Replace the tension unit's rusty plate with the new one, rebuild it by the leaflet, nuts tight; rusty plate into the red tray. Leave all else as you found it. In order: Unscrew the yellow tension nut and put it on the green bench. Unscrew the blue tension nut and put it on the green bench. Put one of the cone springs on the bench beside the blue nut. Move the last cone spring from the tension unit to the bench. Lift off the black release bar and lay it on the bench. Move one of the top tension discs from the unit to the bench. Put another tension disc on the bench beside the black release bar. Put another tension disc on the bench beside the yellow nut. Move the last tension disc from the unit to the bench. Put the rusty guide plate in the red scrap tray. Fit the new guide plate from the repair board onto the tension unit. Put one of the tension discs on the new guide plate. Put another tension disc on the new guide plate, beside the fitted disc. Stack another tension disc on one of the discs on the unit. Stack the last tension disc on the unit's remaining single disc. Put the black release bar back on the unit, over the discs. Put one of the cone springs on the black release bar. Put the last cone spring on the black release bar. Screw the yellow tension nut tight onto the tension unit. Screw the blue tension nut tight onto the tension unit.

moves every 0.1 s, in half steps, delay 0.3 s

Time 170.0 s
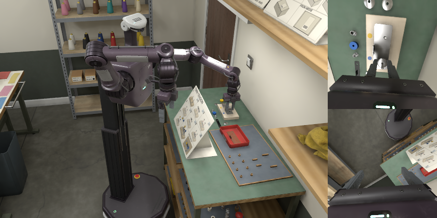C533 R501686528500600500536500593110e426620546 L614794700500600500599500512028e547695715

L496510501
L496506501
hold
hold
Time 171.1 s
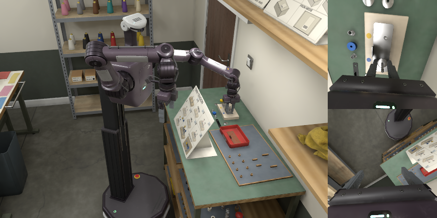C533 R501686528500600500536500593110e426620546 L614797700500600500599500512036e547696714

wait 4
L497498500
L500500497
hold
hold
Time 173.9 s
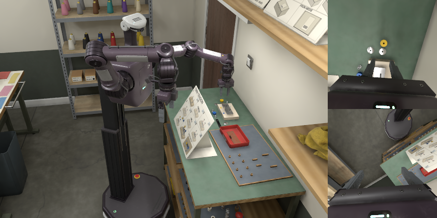C533 R501685528500600500536500593110e427620546 L609790739500600500599500513041e541694728

L494498499
hold
hold
L496520498
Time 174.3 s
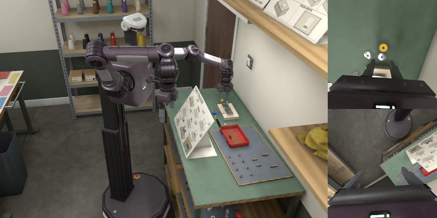C533 R501686528500600500536500593110e426620546 L610796740500600500599500513041e542696727

L497540497
L497542497
L496536498
L496524498
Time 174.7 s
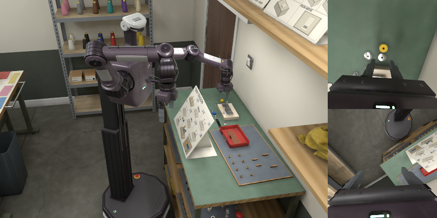C533 R501685528500600500536500593110e427620546 L609799740500600500599500513041e543699723

L496510498
hold
hold
L494498499500500500476
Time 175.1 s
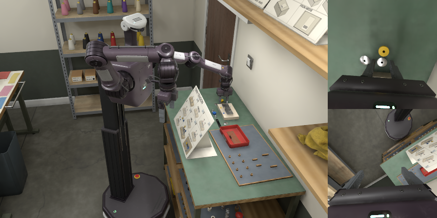C533 R501686528500600500536500593110e427620546 L610806740500600500599500513041e543704718

hold
hold
hold
hold
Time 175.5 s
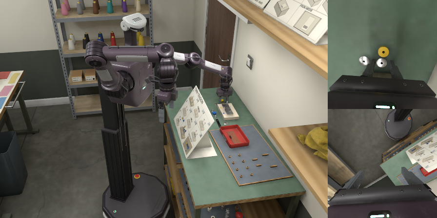C533 R501686528500600500536500593110e427620546 L610807740500600500599500513041e544706717

hold
hold
hold
L495496497
hold
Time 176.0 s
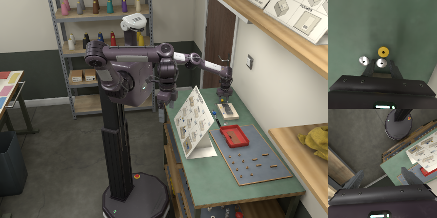C533 R501686528500600500536500593110e427620546 L610807740500600500599500513030e544706717

hold
L494496499
hold
hold
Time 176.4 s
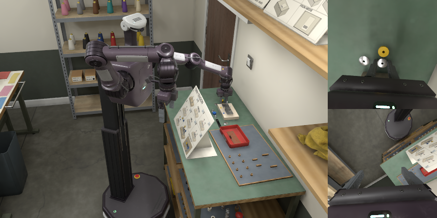C533 R501686528500600500536500593110e427620546 L610807740500600500599500513028e544705717

hold
hold
L493494498
hold
L493496498
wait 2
L494474499
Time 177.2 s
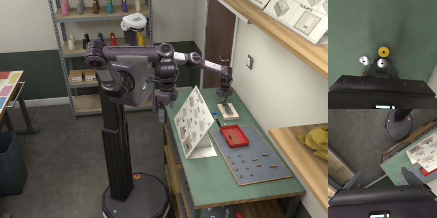C533 R501686528500600500536500593110e427620546 L610806740500600500599500513028e544705718

L495448497
L493422495
L493408488
L496408470
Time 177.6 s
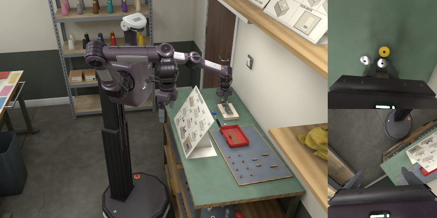C533 R501686528500600500536500593110e427620546 L610803740500600500599500513028e543700723

L501422448
L506454425500500500500
L509484413
L504506429
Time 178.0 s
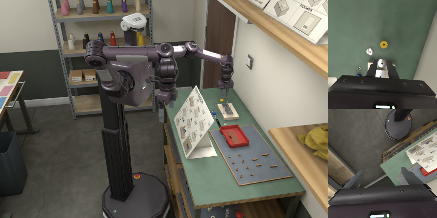C533 R501685528500600500536500593110e427620546 L610785735500600500599500513028e539689732

L502514455
L499514480
L496510495
L496504501
